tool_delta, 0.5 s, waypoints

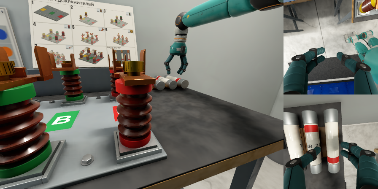R 182 60 625, -4 99 16, 97 0 26, 50, tips 0 -34 145, 12 33 146, -12 33 146. L -440 -98 -123, 0 100 -1, 99 0 11, 29, tips 0 24 146, 12 -22 146, -12 -23 147. Base. Camera 143, 0 30 96, 100 0 0

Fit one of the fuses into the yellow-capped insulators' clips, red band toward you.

R503506509500501499501t500500500m500500500 L500500500500500500499t500500500i500500500m500500500 B500500500
